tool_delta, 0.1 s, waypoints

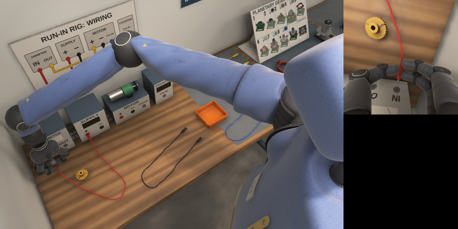R -529 1094 589, -3 100 5, -78 0 -62, 4, tips 0 -15 158, 15 12 160, -15 12 160. Base. Camera 1142, -2 79 62, 100 3 0

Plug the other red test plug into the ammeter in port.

R478498512500499499496t500503499i500498499m500498499 B500500500
